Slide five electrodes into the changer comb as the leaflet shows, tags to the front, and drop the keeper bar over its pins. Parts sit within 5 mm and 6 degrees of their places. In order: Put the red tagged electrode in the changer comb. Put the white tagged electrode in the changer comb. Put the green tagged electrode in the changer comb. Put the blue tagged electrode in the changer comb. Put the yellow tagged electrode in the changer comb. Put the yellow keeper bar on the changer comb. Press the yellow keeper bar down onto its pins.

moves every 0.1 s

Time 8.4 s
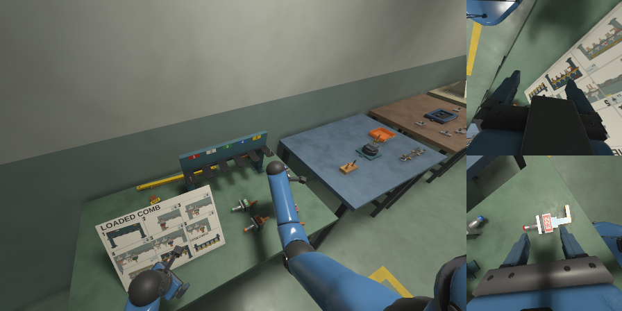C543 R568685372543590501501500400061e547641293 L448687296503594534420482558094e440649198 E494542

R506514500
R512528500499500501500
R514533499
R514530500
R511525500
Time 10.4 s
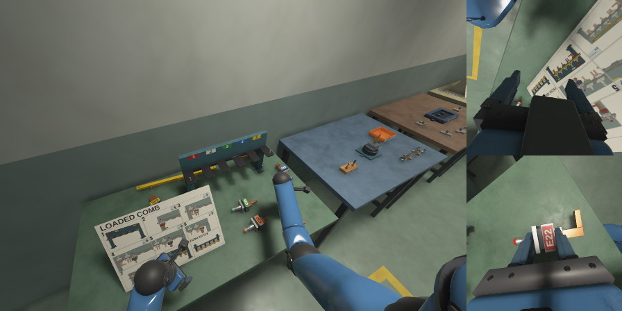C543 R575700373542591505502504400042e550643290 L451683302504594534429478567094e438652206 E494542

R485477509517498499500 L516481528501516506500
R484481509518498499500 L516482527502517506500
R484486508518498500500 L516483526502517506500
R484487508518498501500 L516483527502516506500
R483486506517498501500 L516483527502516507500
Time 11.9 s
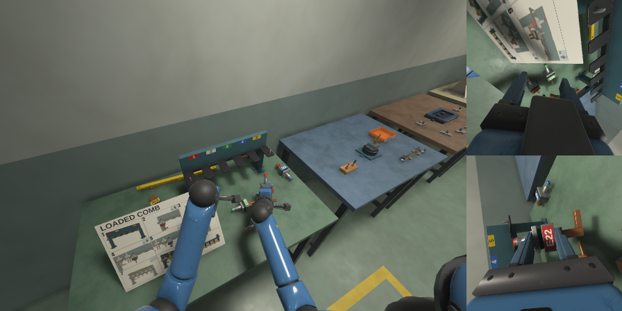C543 R543677382531547583510585448042e546655255 L481653346502590543521457588068e456649265 E494542

R472481495517493504500 L524472523504516507500
R473481493516493505500 L525474522503516508500
R474479493517493505500 L526475521502516508500
R474478492516491505500 L525477520501515508500
R474477491515491506500 L525480520500515509500
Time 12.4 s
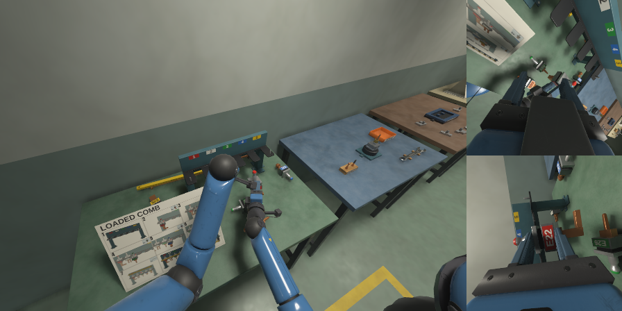C543 R527667379514519597506598480042e548656247 L496638361503589546555460573068e467639280 E494542

R476477492514492506500 L524485519499514510500
R479478493513492505500 L523488517497514510500
R485483494509494503500 L521491515496513510500
R491488495506496502500 L519494514495512511500
R496491498 L517497513494512511500
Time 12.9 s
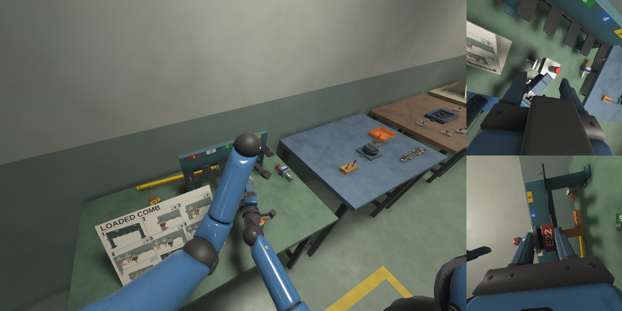C543 R517659377500502600501600498042e549656244 L509632371496591540579478557068e478625291 E494542

L515500512493512511500
L511507510493511510500
L507513509494509508500
L503514506497505505500
L500512503499502502500
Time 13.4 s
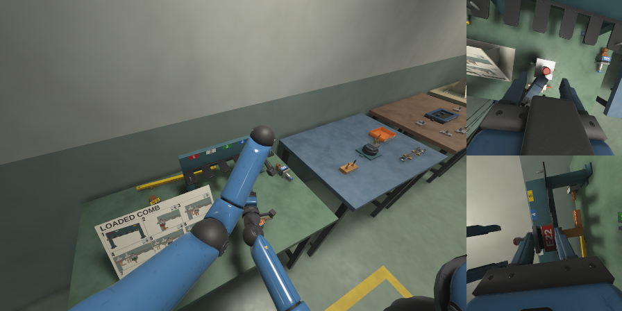C543 R516659377500502600500600498042e549656244 L514637377486594531590499543068e483615297 E494542

L499507500
hold
hold
hold
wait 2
R500495498
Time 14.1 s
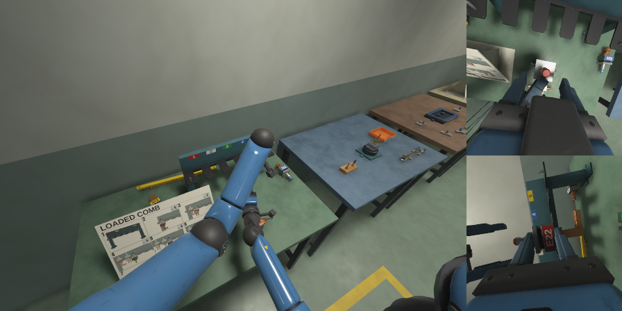C543 R516659377500502600500600498042e549656244 L514640378486594531590500543068e483615297 E494542

L499498497
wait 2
L500498498
hold
L500500499
L499509503499501501500
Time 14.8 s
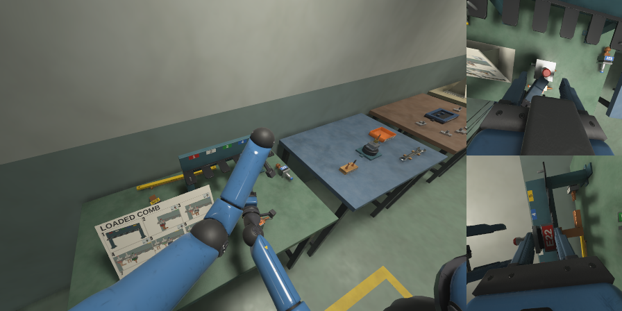C543 R516659377500502600500600498042e549656244 L514639377486594531590500543068e483615297 E494542

L498518507498501501500
L497523508
L497523507
L497519504
L497514502500500499460
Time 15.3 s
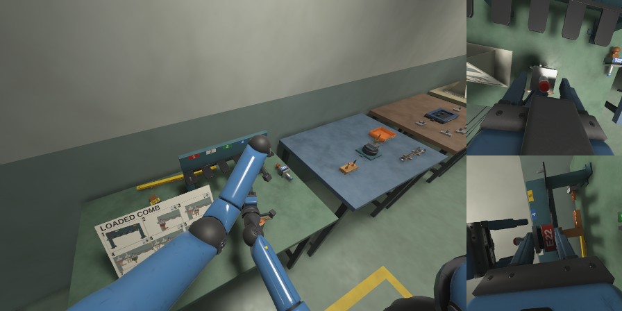C543 R516659377500502600500600498042e549656244 L513651382485595529591501542068e482615298 E494542

L498509501500500499460
L499504500501500500460
hold
L500499498500500500460
L500499498500500500460
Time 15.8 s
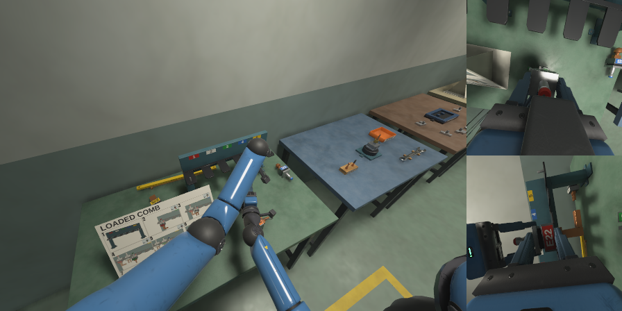C543 R516659377500502600501600498042e549656244 L513654383486595529591501542054e481615298 E494542

L500499498500500500490
L500499498500500500490
L500498498500500500490
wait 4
R500497499502500501521
hold
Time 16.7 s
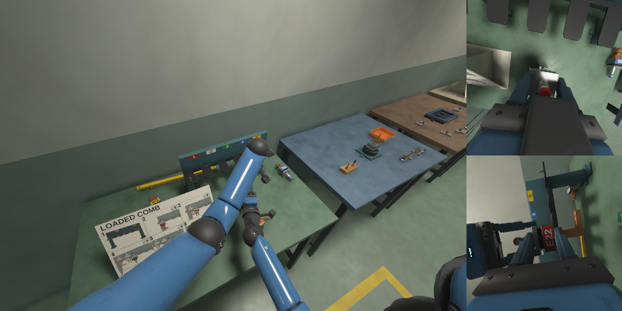C543 R516659377500502600500600498042e549656244 L513655383485595529591501542054e481615298 E494542

hold
L500498498
hold
hold
R501500498501500500500
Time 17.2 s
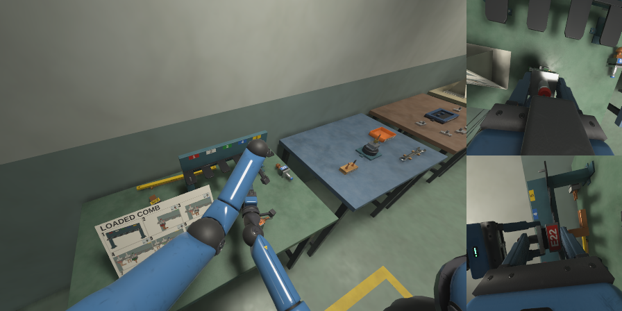C543 R516658377500501600500600499063e549656245 L512656383485595529591501542054e481616298 E494542

hold
hold
hold
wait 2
R499499497
hold
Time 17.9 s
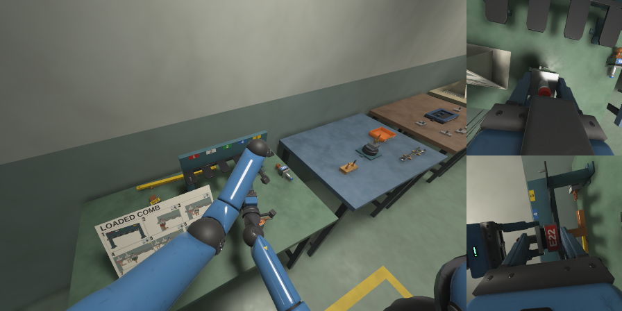C543 R516658376500500600500600500063e549656244 L512655383486595529591501542054e481616298 E494542

hold
R500498498
hold
R500499496
R501499485
R504499474500501501500
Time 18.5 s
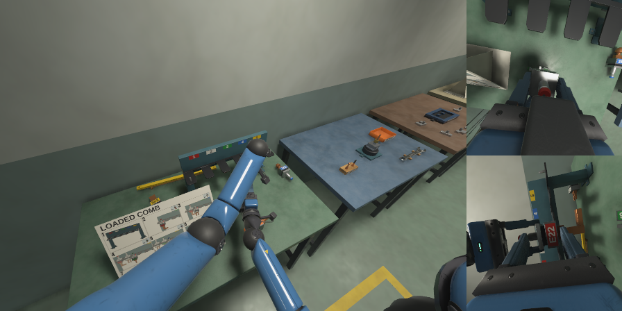C543 R517658372500501600500600499063e550656242 L513655383486595529591501542054e481615298 E494542

R516499471497505505500
R529499474493508509500 L500494498
R534500480491510511500 L496492499
R533501485491510511500 L490489500501500500500
R530502488490509511500 L483486501502500499500
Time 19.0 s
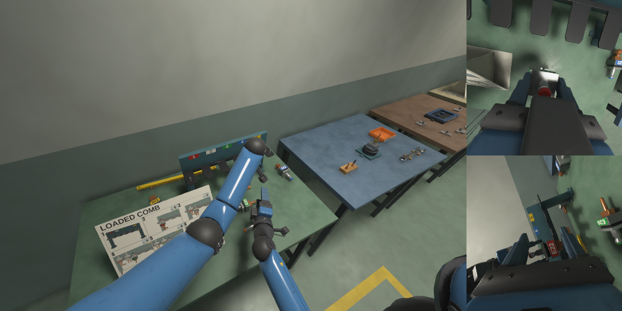C543 R530659362513514598482598488063e555655231 L510654383486594529591501542054e479616298 E494542

R528501488490509511500 L477482501502500499500
R525500488490509511500 L471474501503500500500
R524499488489508511500 L466471500503501500500
R524496488489508511500 L461469500503501500500
R524493488489508511500 L459470499504500500500
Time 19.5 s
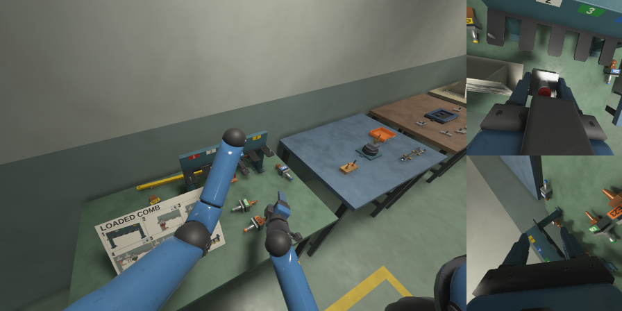C543 R545659355522537590459587474063e554654227 L494642385487593534591498541054e471621299 E494542

R526491490489508511500 L457471498505500501500
R527489491489509511500 L455474495504500501500
R528487491489510511500 L454479490503500501500
R529486491489510510500 L457487487
R529486490490509510500 L472509491496499501500
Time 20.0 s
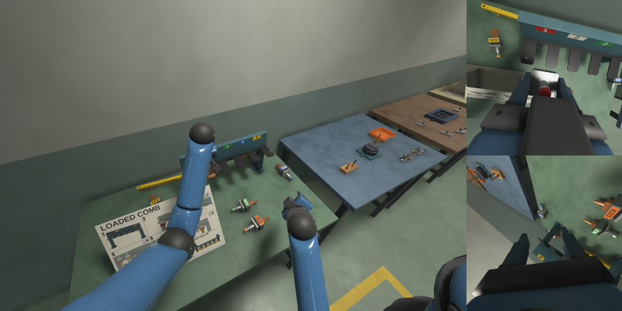C543 R562652350525562574434567466063e550656235 L467633382486591539591497541054e460627298 E494542

R530486489490509511500 L490530498491498501500
R531487489490509512500 L501542498
R530488489490509512500 L505542496498500500500
R528488487490508511500 L505536494
R525488486492507510500 L502527495
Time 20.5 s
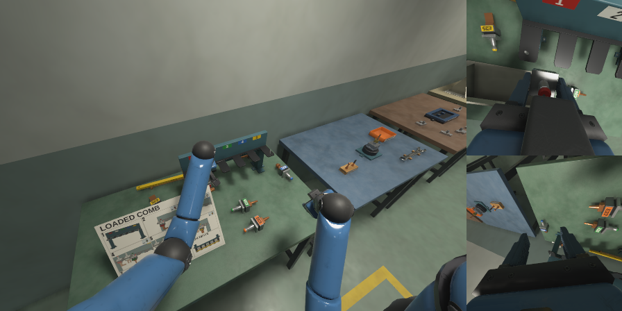C543 R575647344520578559418546467063e551655251 L467654381485594531591501542054e457632292 E494542

R518490489494505507500 L500519496
R511493493496504504500 L500513498
R506497496 L500507500
L500503499
hold
